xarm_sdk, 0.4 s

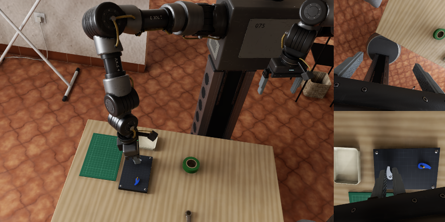R 379 -495 42, 1 25 -97, 100 -4 0, 13. L 316 -22 304, 0 0 -100, 0 -100 0, 110. Camera 1100 -600 1046, -68 18 -72, 15 98 10
right.set_servo_cartesian([379.4, -494.9, 42.3, -179.8, -14.7, 87.4])
right.set_gripper_position(103)
left.set_servo_cartesian([316.0, -22.4, 304.3, -179.9, 0.0, 0.0])
left.set_gripper_position(850)

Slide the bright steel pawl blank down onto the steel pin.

right.set_servo_cartesian([379.6, -495.1, 26.3, -179.9, -14.6, 87.4])
right.set_gripper_position(66)
left.set_servo_cartesian([316.1, -22.1, 304.3, -180.0, 0.0, 0.1])
